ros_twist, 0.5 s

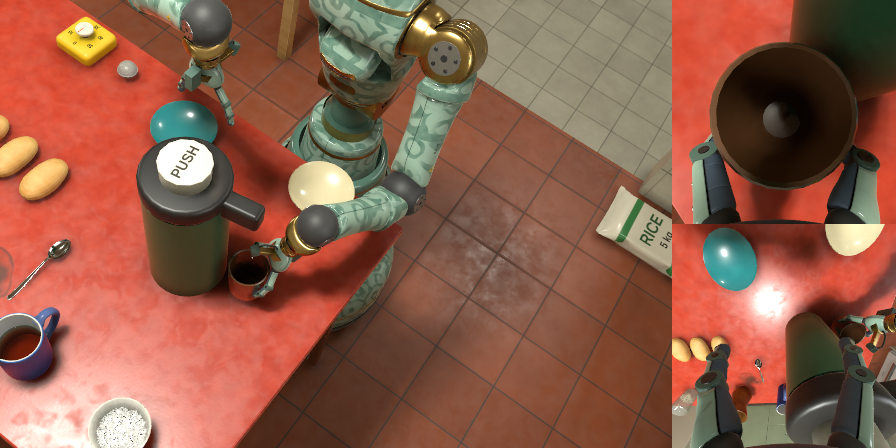R 386 -83 1039, 0 0 -100, 0 100 0, 83, tips 0 -50 96, 0 49 97. L 478 98 811, 43 -36 -83, -64 -77 0, 57, tips 0 33 96, 0 -35 97. Camera 936 370 1918, -49 -17 -85, -56 81 16

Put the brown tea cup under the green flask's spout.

right_twist: {linear: {x: 0.000, y: 0.000, z: 0.000}, angular: {x: 0.00, y: 0.00, z: 0.00}}
right_gripper: {position: 0.083}
right_thumb: {thumb_x: 0.000, thumb_y: 0.000, thumb_z: 0.000}
right_index: {index_x: 0.000, index_y: 0.000, index_z: 0.000}
left_twist: {linear: {x: 0.002, y: 0.000, z: -0.012}, angular: {x: 0.00, y: 0.00, z: 0.00}}
left_gripper: {position: 0.043}
left_thumb: {thumb_x: 0.000, thumb_y: 0.044, thumb_z: 0.015}
left_index: {index_x: 0.000, index_y: -0.066, index_z: 0.040}
